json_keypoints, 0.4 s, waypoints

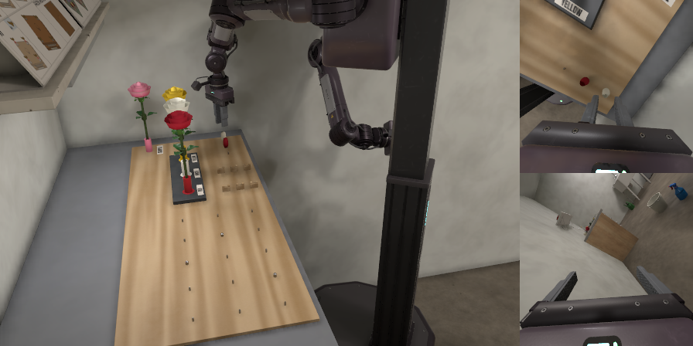R -101 -292 884, -82 -54 -18, -21 58 -79, 110. L 526 -62 962, 0 1 -100, 86 -51 0, 28. Base. Camera -217 1272 1552, 37 -81 -46, -92 -40 -4
{"right": {"points": [-3.1, -226.4, 904.9, -87.7, -329.2, 935.0, -115.2, -254.4, 832.3]}, "left": {"points": [526.4, -62.9, 1082.5, 546.8, -74.5, 962.4, 505.5, -50.0, 962.6]}, "base": [0.0, 0.0, 0.000]}

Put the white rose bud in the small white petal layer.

{"right": {"points": [-3.4, -226.2, 904.4, -87.9, -328.9, 934.7, -115.6, -254.3, 831.9]}, "left": {"points": [525.1, -63.4, 1046.1, 545.2, -76.1, 926.0, 504.0, -51.5, 926.1]}, "base": [-0.1, -0.1, 0.000]}
